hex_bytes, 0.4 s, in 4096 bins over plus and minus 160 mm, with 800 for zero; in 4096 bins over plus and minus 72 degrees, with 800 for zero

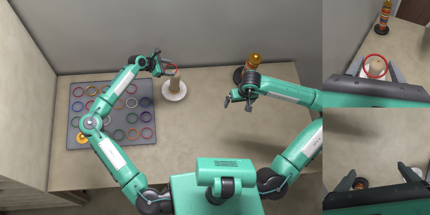R 359 1210 566, 0 100 0, -99 0 -15, 110. L 47 1265 796, 78 58 21, 26 1 -97, 65. Base. Camera 2281, 0 91 41, 100 0 0

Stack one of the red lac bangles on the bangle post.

8007FA8018008008000008628679057EF7FC80D7CB800800800
